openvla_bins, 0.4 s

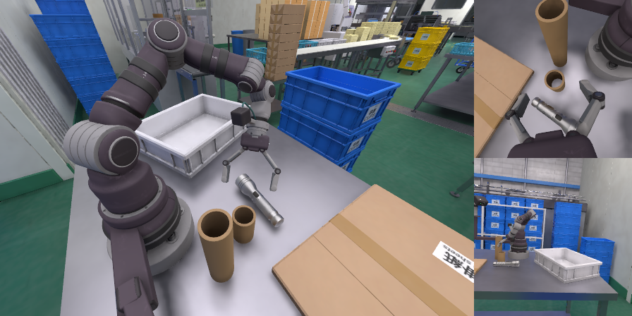R 23 55 353, -15 99 0, -97 -15 17, 86. Camera 1197, 0 -77 -64

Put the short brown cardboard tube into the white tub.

128 128 128 128 128 128 238
